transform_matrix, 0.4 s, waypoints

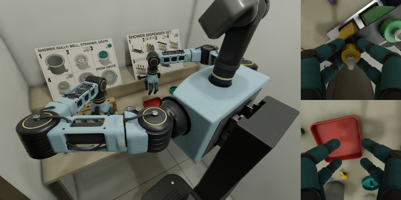R 494 -123 131, 0 0 -100, 94 -33 0, 31, tips 18 -24 131, 19 24 131, -19 24 131, -19 -24 131. L 429 240 150, -1 0 -100, -70 -72 0, 18, tips 19 17 131, 19 -17 131, -19 -17 131, -19 17 131. Base. Camera -116 428 778, 55 -50 -66, -63 -77 6
right matrix: 0.333 0.943 -0.003 0.494 0.943 -0.333 -0.002 -0.123 -0.003 -0.002 -1.000 0.131; gripper: 0.031; thumb: 0.018 -0.024 0.131; index: 0.019 0.024 0.131; middle: -0.019 0.024 0.131; ring: -0.019 -0.024 0.131
left matrix: 0.717 -0.697 -0.007 0.429 -0.697 -0.717 0.000 0.240 -0.005 0.005 -1.000 0.150; gripper: 0.018; thumb: 0.019 0.017 0.131; index: 0.019 -0.017 0.131; middle: -0.019 -0.017 0.131; ring: -0.019 0.017 0.131
base: 0.000 0.000 0.000

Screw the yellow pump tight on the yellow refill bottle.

right matrix: 0.333 0.943 -0.003 0.494 0.943 -0.333 -0.001 -0.123 -0.002 -0.002 -1.000 0.131; middle: -0.019 0.023 0.131
left matrix: 0.768 -0.641 -0.007 0.429 -0.641 -0.768 -0.001 0.241 -0.005 0.005 -1.000 0.150; gripper: 0.016; thumb: 0.019 0.015 0.131; index: 0.019 -0.015 0.131; middle: -0.019 -0.015 0.131; ring: -0.019 0.014 0.131
